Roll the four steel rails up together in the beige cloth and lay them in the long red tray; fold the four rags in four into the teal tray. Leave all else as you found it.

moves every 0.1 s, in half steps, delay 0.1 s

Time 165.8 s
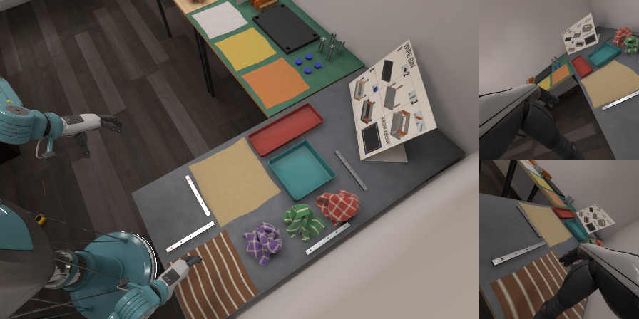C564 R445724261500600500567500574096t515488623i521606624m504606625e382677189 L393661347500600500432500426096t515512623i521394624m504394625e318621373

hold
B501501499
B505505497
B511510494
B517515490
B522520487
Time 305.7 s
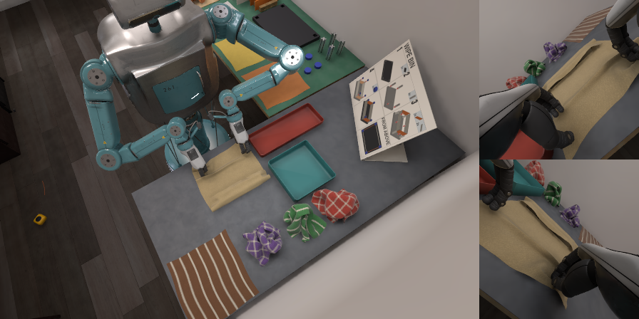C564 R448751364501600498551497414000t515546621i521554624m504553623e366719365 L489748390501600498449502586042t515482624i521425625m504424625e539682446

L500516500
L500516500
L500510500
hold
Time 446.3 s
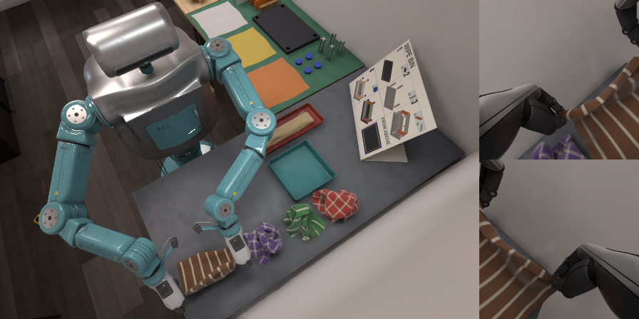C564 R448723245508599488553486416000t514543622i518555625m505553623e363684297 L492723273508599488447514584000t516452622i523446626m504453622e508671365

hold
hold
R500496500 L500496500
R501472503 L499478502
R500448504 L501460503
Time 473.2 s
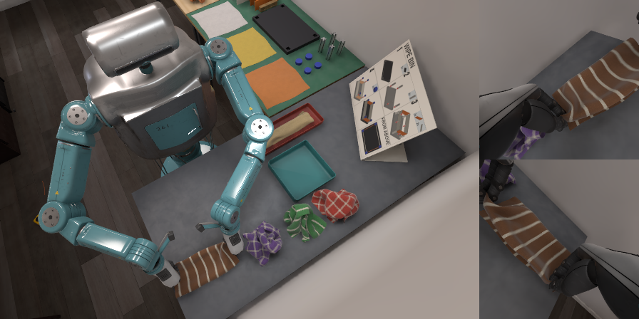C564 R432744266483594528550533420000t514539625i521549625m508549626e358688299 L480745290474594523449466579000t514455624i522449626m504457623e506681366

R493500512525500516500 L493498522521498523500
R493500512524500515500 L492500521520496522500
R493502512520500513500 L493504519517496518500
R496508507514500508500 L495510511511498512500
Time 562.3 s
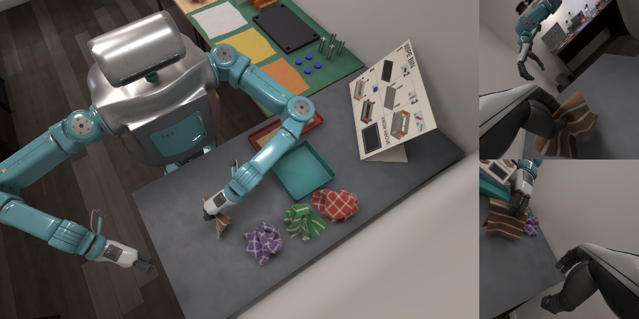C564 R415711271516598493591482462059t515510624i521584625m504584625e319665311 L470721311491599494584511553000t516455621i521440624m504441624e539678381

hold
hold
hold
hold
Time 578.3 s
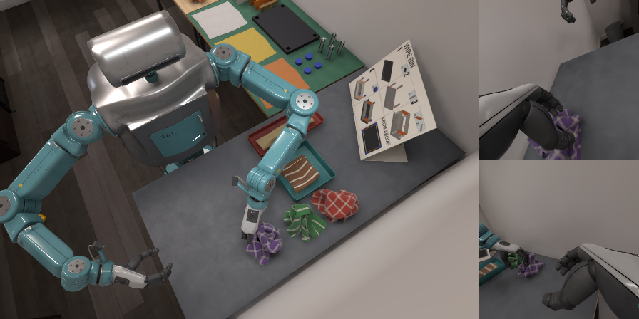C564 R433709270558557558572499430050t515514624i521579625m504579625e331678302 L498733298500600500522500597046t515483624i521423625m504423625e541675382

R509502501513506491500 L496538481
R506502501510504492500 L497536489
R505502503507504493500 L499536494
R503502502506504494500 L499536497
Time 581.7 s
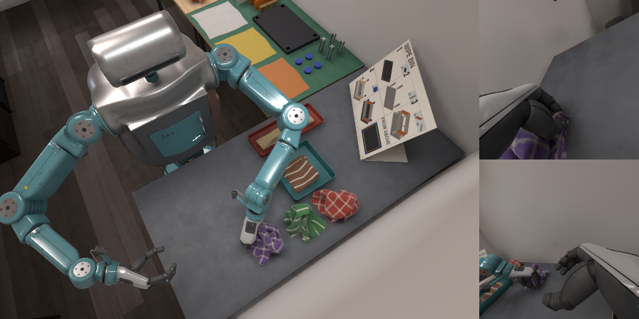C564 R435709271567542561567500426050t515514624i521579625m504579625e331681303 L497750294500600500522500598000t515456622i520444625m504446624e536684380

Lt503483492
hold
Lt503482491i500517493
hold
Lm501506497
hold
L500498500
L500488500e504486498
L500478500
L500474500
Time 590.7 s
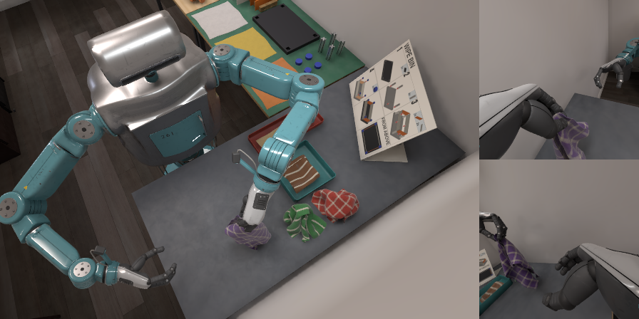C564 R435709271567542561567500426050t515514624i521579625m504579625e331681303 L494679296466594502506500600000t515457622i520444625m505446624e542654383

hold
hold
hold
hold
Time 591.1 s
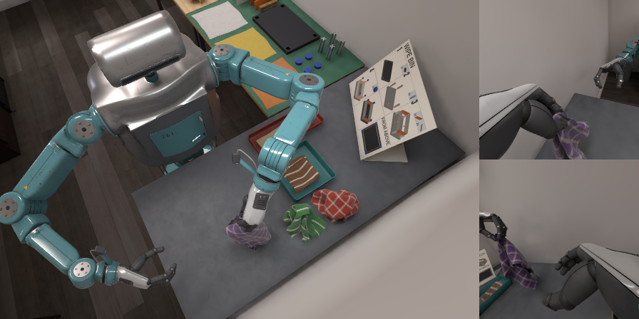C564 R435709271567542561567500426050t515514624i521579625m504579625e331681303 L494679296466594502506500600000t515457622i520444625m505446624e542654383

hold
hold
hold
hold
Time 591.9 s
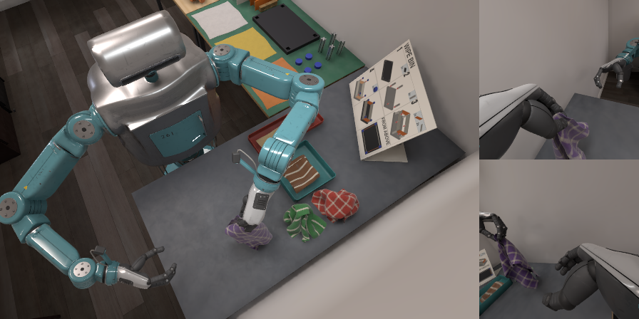C564 R435709271567542561567500426050t515514624i521579625m504579625e331681303 L494679296466594502506500600000t515457622i520444625m505446624e542654383

hold
hold
hold
hold
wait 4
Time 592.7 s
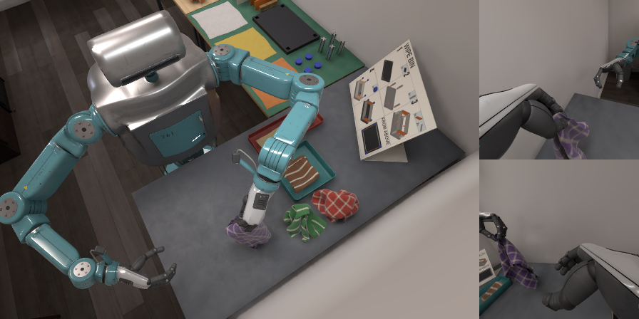C564 R435709271567542561567500426050t515514624i521579625m504579625e331681303 L494679296466594502506500600000t515457622i520444625m505446624e542654383

hold
hold
R501494503 L500494500
R501482503e500498507 L499482502e493508496
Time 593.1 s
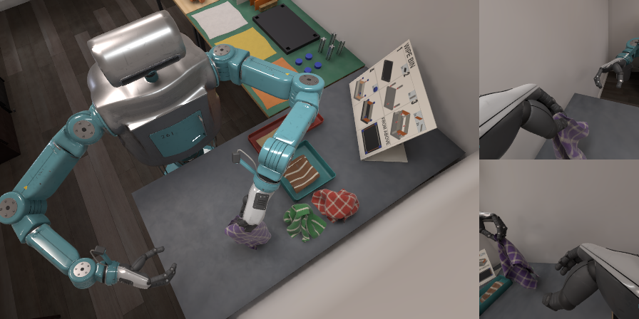C564 R435709271567542561567500426050t515514624i521579625m504579625e331681303 L494679296466594502506500600000t515457622i520444625m505446624e542654383

R499466502498500499500e503496514 L498464503e485506493
R499452502e506492518 L498452503e481494493
R499444502e508488514 L499446502e479484492
R501448498e509486513 L501450498e480480494
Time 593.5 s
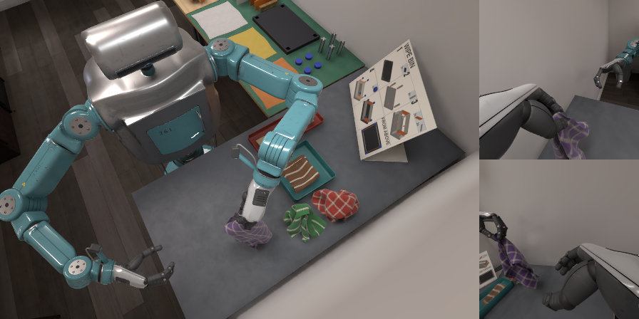C564 R435702271567542561567499426050t515514624i521579625m504579625e331679306 L494671297466594501506500600000t515457622i520444625m505446624e540654382

R501456498e510484511 L501456498e482476496
R500462500e510484511 L500462500e484476499
R500462500e511484512 L500464500e484476499
R500460500e513486513 L501462498e480476497
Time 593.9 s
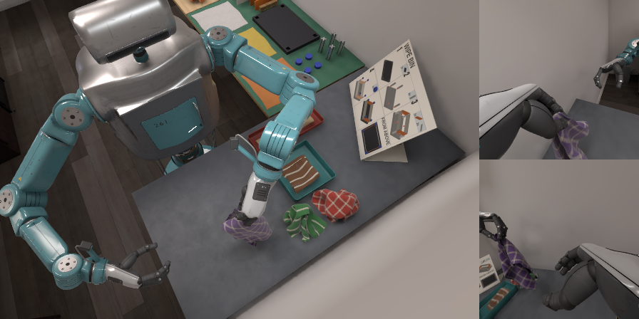C564 R435691271567542561567499426050t515514624i521579625m504579625e334675309 L494660296466594502506500600000t515457622i520444625m505446624e535647381

R500464500e515488514 L501462498e480478494
R501474498e519492514 L499472497e480484497
R501488498502500501500e519504512 Le483498497
Re512510507 L500500500
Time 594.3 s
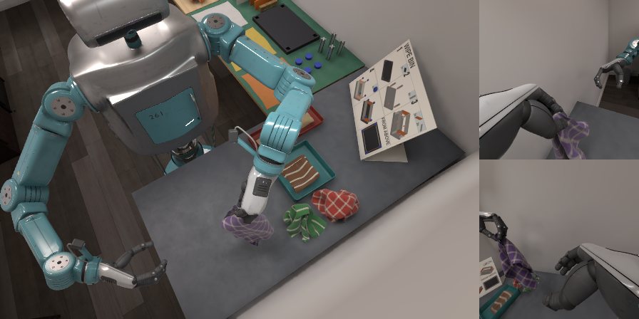C564 R435684271567542561567499426050t515514624i521579625m504579625e338674312 L494653296466594502506500600000t515457622i520444625m505446624e531644380

hold
hold
R500498500 L500496500
hold
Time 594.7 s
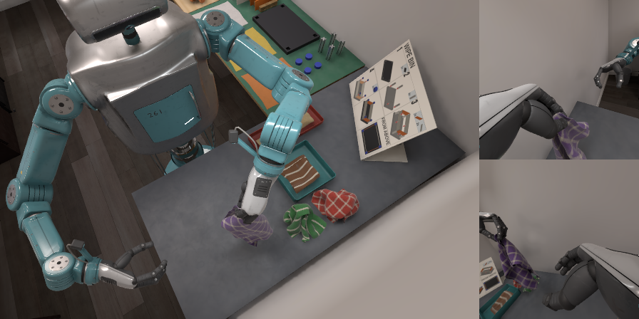C564 R435684271567542561567500426050t515514624i521579625m504579625e338675312 L494654296466594502506500600000t515457622i520444625m505446624e531645380

hold
hold
hold
hold
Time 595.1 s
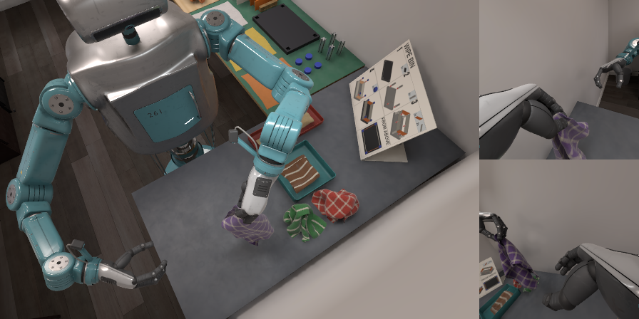C564 R435684271567542561567500426050t515514624i521579625m504579625e338675312 L494654296466594502506500600000t515457622i520444625m505446624e531645380

hold
hold
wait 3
R513508510510498492500t500501500 L494490506
R523516519518496483500t500502500i500498500m500499500 L489478514499500502500
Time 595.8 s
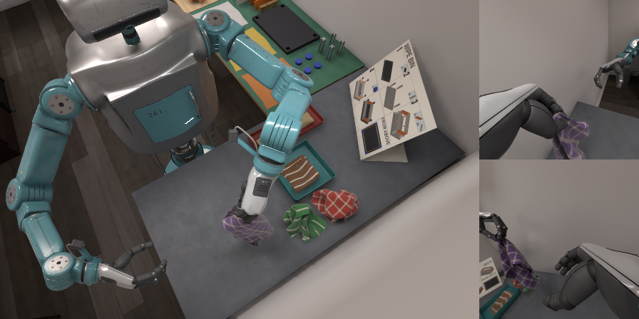C564 R436684272568539562568501426050t515514624i521579625m504579625e339676312 L494653296466594502506500600000t515457622i520444625m505446624e531644380

R529522525522496480500t500504500 L487472518498500503500
R530522524522496480500t500502500m500498500 L487474518498502503500
R532522525522496480500t500503500i500498500 L486474515
R530522524522496480500t500507499i500495500m500497500 L486472515498502503500
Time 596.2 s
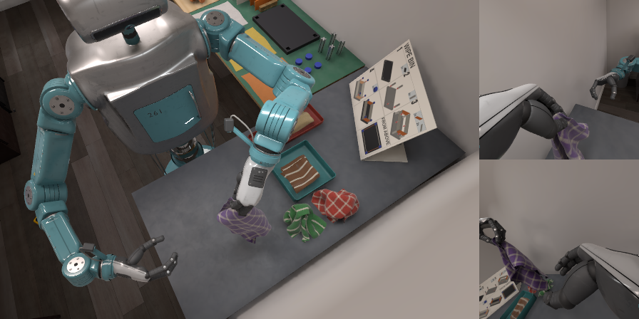C564 R443688277570518569570502429046t515517624i521577625m504578625e346685316 L491647300464593501506502600000t515457622i520444625m505446624e532643381

R529522525522494480500t500501500i500499500m500499500 L486472515
R531520526522494480500t500505500i500497500m500498500 L487474518498502503500
R531522526522496480500t500497500i500501500m500499500 L487474518
R532522525522496480500t500499500 L488474516499502502500
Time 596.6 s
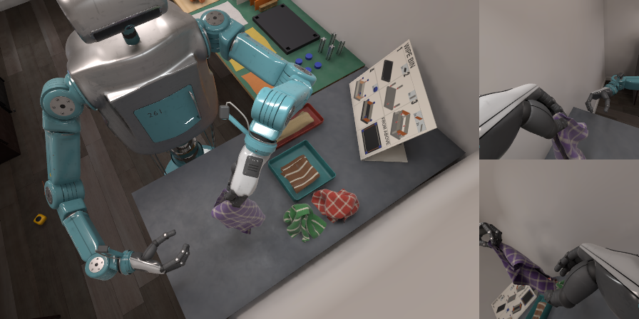C564 R449691282568499573573503432039t515521624i521575625m504576625e352691319 L488642303462593500507504600000t515457622i520444625m505446624e532642381

R531520526522494480500i499500500m500499500 L486474515498502503500
R531520526522494480500i500501500 L486474515
R531522526522496480500t500504500i500498500m500499500 L485474517498500503500
R531522526522496480500t500501500m500498500 L485474517
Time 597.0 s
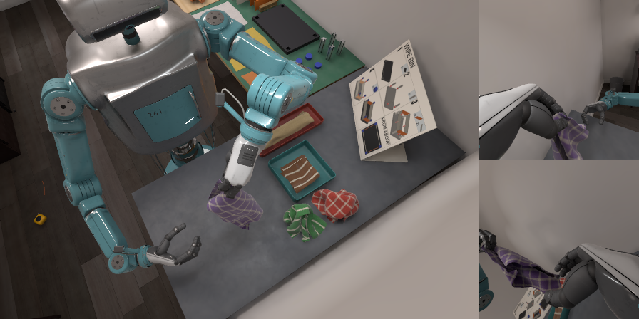C564 R456696288563475573576502435040t515520624i521575625m504575625e364699325 L485636307460592498508505600000t515457622i520444625m505446624e533640381

R531520526522496480500t500503500m500499500 L488474516498502503500
R533520526522494480500t500507499i500496500m500497500 L488474516
R533522526522494480500t500501500i500500501m500499500 L488474516499502502500
R531520526522494480500t500504500i500497500m500498500 L485474517498502503500
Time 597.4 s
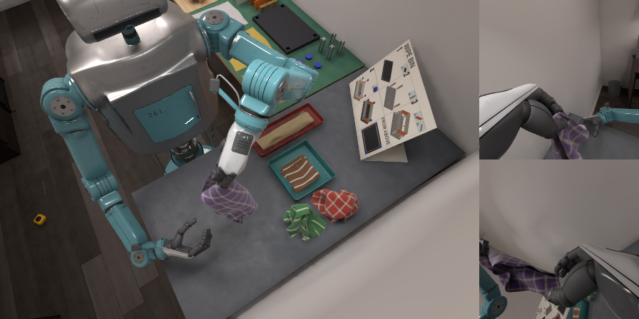C564 R462699294555454570579501438032t515525624i521572625m504572625e376702330 L482630310459591498509507599000t515457622i520444625m505446624e533637381

R531520526522496480500t500497500i500499500 L485474517
R532518525520496484500t500498500i500499500 L489476514497500501500
R520512517514496490500 L492484509497502501500
R506504506505498496500
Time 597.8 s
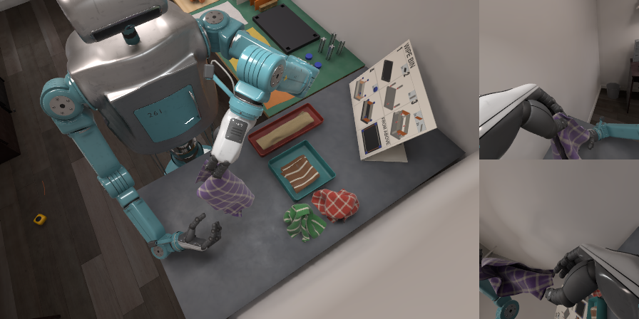C564 R468702298546439564581500441033t515523624i521571626m504571625e387702333 L479626313458591496510509599000t515457622i520444625m505446624e533635381

hold
hold
hold
hold
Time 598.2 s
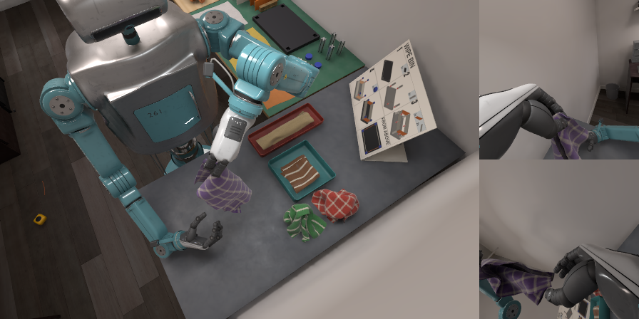C564 R468702298546438564581500441034t515523624i521571626m504571625e388701333 L479626313457590496510509599000t515457622i520444625m505446624e533635381

hold
hold
hold
hold
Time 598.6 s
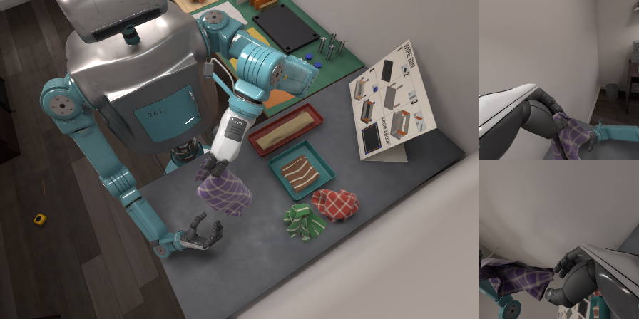C564 R468702298546439564581500441034t515523624i521571626m504571625e387701332 L479626313457590497510509599000t515457622i520444625m505446624e533635381

hold
hold
hold
hold
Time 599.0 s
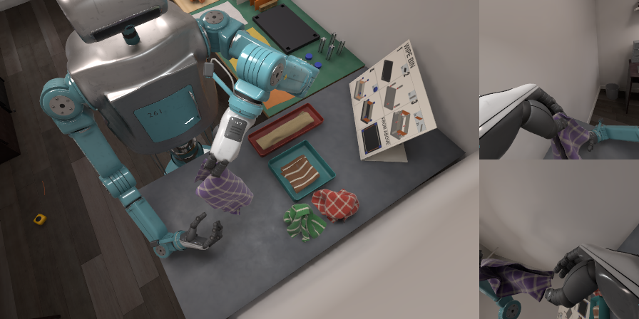C564 R468702298546439564581500441034t515523624i521571626m504571625e387701332 L479626313457590497510509599000t515457622i520444625m505446624e533635381

hold
hold
hold
hold
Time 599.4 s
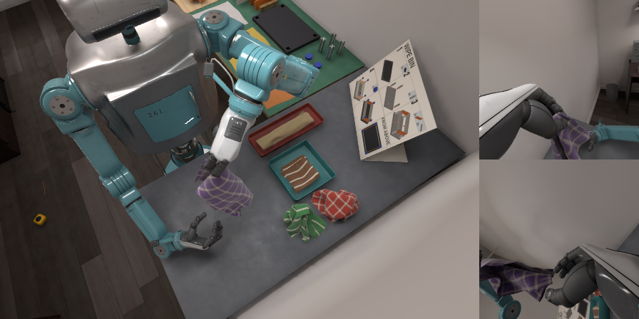C564 R468702298546439564581500441034t515523624i521571626m504571625e387701332 L479626313457590497510509599000t515457622i520444625m505446624e533635381

hold
hold
hold
hold
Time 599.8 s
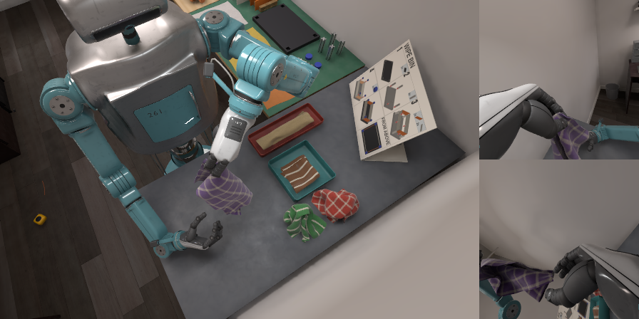C564 R468702298546439564581500441034t515523624i521571626m504571625e387701332 L479626313457590497510509599000t515457622i520444625m505446624e533635381

hold
hold
hold
hold
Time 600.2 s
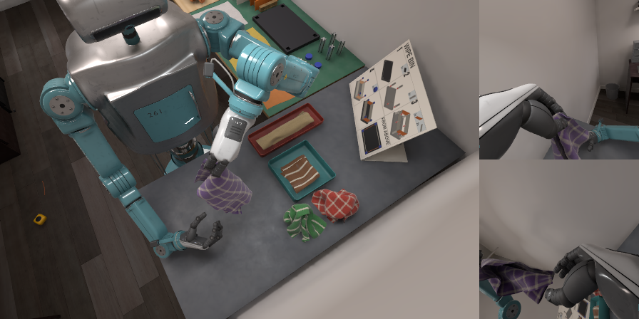C564 R468702298546439564581500441034t515523624i521571626m504571625e387701332 L479626313457590497510509599000t515457622i520444625m505446624e533635381

hold
hold
R503502502503500499500 L503500499500508500500
R506502506504500498500 L503500499500516500500
R507502507505498496500 L503500499500520500500
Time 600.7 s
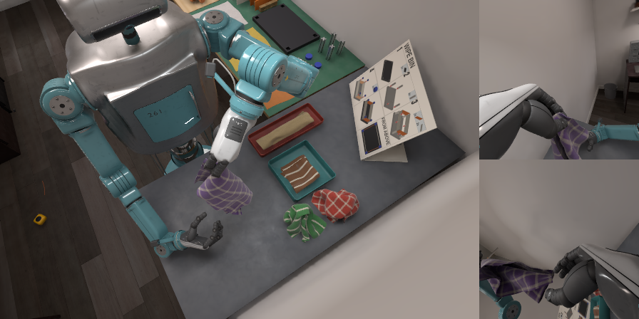C564 R468703299546438563581500441034t515523624i521571626m504571625e388702333 L479626313457590498514509599000t515457622i520444625m505446624e533636381

R506502506505498496500 L503500499500522500500
R506502506505498496500 L504500500500520500500
R507502507505498496500 L504500500500520500500
R507502507507498497500 L502500501500522500500
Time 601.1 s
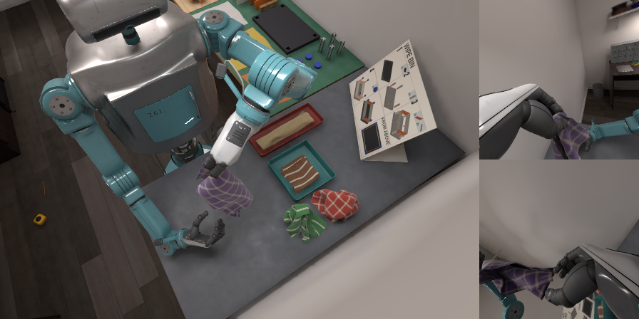C564 R470703300543433561582500442034t515523624i521571626m504571625e391701333 L480626314458590506531509595000t515457622i520444625m505446624e531636379

R506502506507500497500 L502500501500522500500
R506504506505500496500 L503500499500520500500
R506502506505498496500 L503498499500520500500
R507500504505498496500 L503500499500520500500t503481491
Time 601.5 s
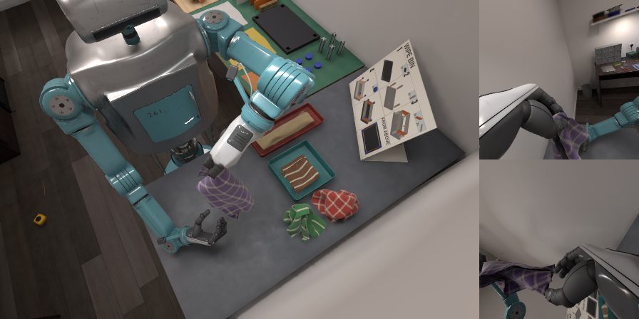C564 R471703301541430559582500443034t515523624i521571626m504571625e394700334 L481626314459590512546509588000t515457622i520444625m505446624e529635377

R506502506505498496500 L503500499500520500500
R507502507505498496500 L502500501500522500500
R507502507507498497500 L503500502500522500500
R506502506507500497500 L504500500500520500500
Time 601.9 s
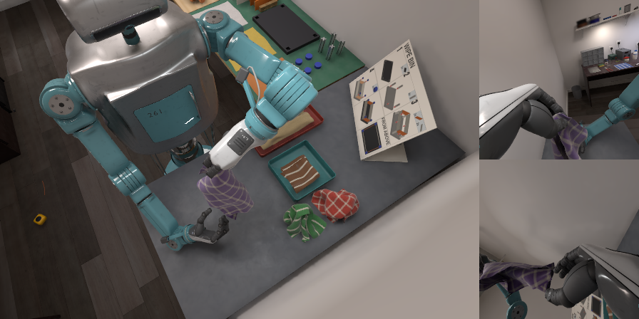C564 R472703302538427557583500444034t515523624i521571626m504571625e396699334 L481626314461590518558509581000t515457622i520444625m505446624e527634375

R506502506505500496500 L503500499500520500500
R507502507505498496500 L502500501501520498500e489478491
R507502507505498496500 L502500501501522498500e492472495
R506502506505498496500e517484487 L503500499500522500500e492472497
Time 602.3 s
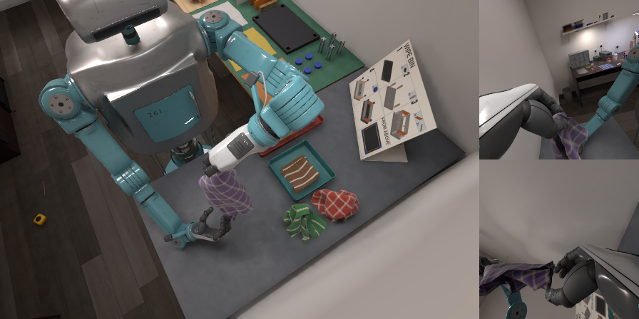C564 R473704304536423554583500445034t515523624i521571626m504571625e400698334 L482626314465590524569508572000t516457622i520444625m505446624e524631373

R507502504505498496500e521478485 L501500498500520500500
Re515486491
Re506496499 L500500500500504500500e501494503
Re502498501
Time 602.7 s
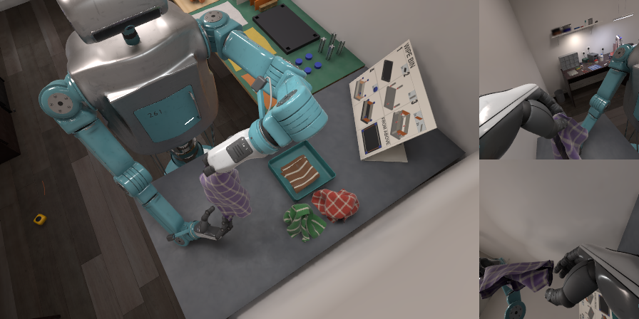C564 R474704304534421552584500445034t515523624i521571626m504571625e404695331 L482626314467590528577508563000t516457622i520444625m505446624e522626371

Re499498502
Re499500502
Re499500502
hold
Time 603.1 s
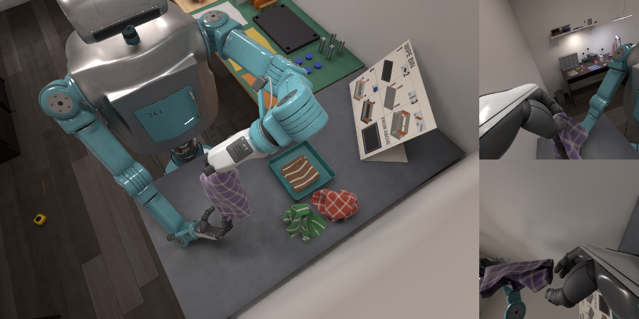C564 R474704304534421552584500445034t515523624i521571626m504571625e404695332 L483626314467590528577508563000t516457622i520444625m505446624e522626372

hold
hold
hold
hold
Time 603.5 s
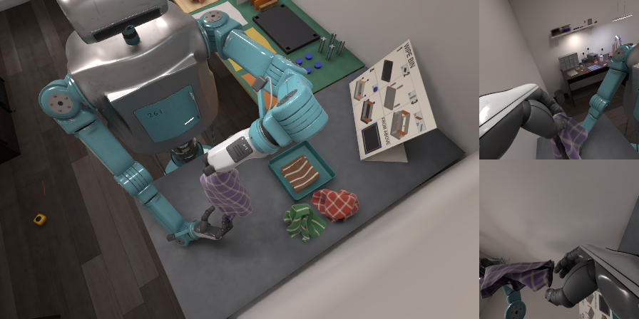C564 R474704304533421552584500445034t515523624i521571626m504571625e404695332 L483626314467590528577508563000t516457622i520444625m505446624e522626372

hold
hold
hold
hold
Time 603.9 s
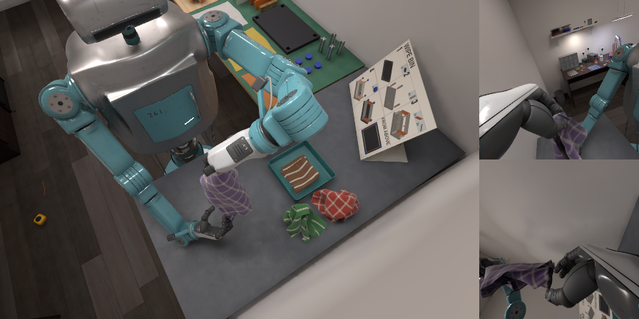C564 R474704304534421552584500445034t515523624i521571626m504571625e404695332 L483626314467590528577508563000t516457622i520444625m505446624e522626372

hold
hold
Rt500496501i500505501m500496498
Rt500486502i498516502m500483487
Rt500474501i496526500m501474469
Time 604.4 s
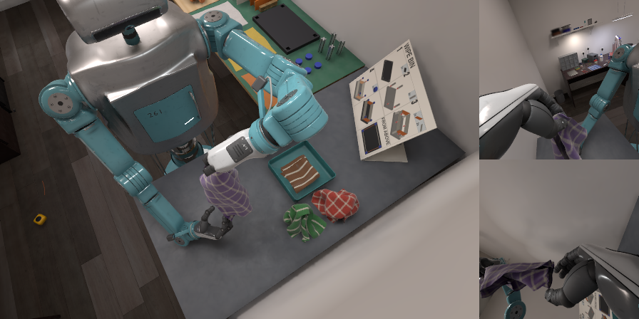C564 R474704304534421552584500445038t515518625i521577627m504565622e404695332 L483626314467590528577508563000t516457622i520444625m505446624e522626372

Rt500471499i495525498m502477460
Rt500478497i496519496m502489467
Rm501498480
Rm500500490
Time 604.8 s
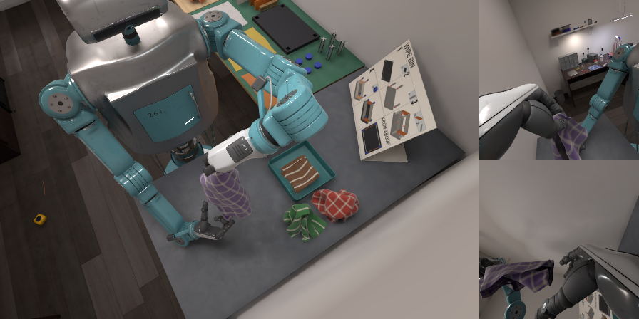C564 R474704304534421552584500445069t515490624i516604624m506543579e404695332 L483626314467590528577508563000t516457622i520444625m505446624e522626372

Rm500500495
hold
Rt500502501i499496502
Rt500505501
R501498498t500502501i500495502
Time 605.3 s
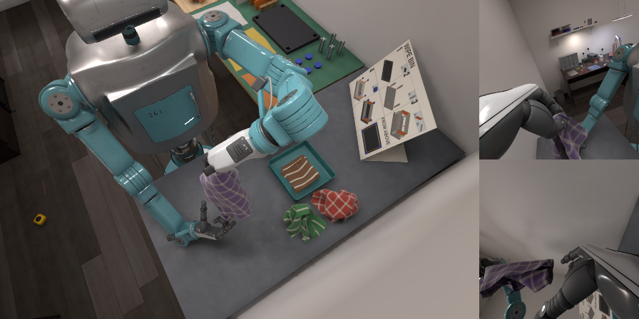C564 R474704304534421552584500445070t515489623i515604624m506543575e404695332 L483626314467590528577508563000t516457622i520444625m505446624e522626372

Rt500504501i500495501
R504498498t500506501i500496500
Rt500511501i500492500
R502498497t500510500i500496500
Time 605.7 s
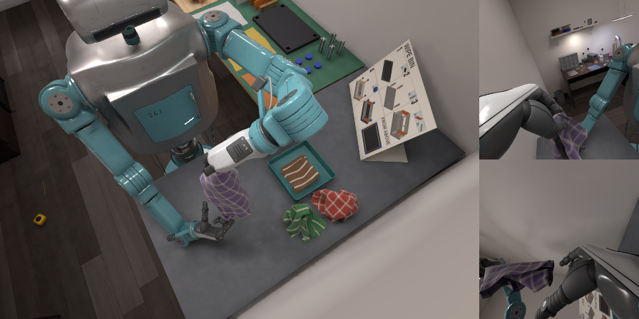C564 R475704304533421552584499445061t515494625i515597626m506543575e405694331 L482626314467590528577508563000t516457622i520444625m505446624e522626372

R502500497i500493500
Rt500504498i500491499
R503498499500500500500t500508499i500490499
R503498499t500511500i500490500
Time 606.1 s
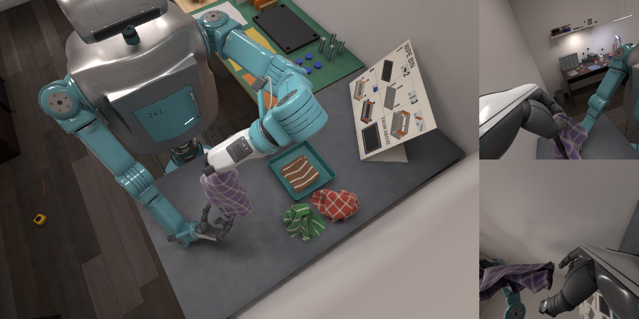C564 R475703303534421552584500445045t515505624i515586625m506543575e406693330 L483626314467590528577508563000t516457622i520444625m505446624e522626372

R501496498t500512500i500488500e491506504
R501496498t500511500i500494500e488510504
R501500498t500509500i500492500
R502500497t500509500e514488492
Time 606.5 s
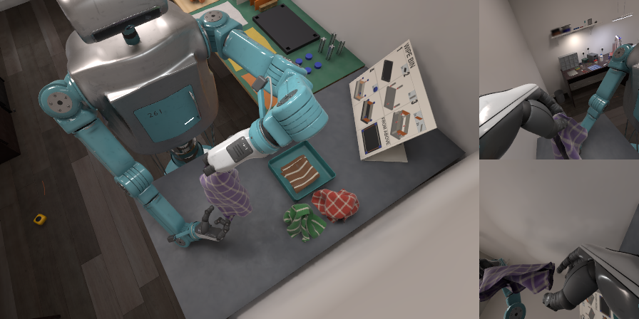C564 R476703303534421552584500445028t515516624i515575625m506543575e405694330 L483626314467590528577508563000t516457622i520444625m505446624e522626372

Rt500507500e514486492
Rt500503500i500495500
R500498500t500499500i500499500
Rt501506498i501492498m500500499
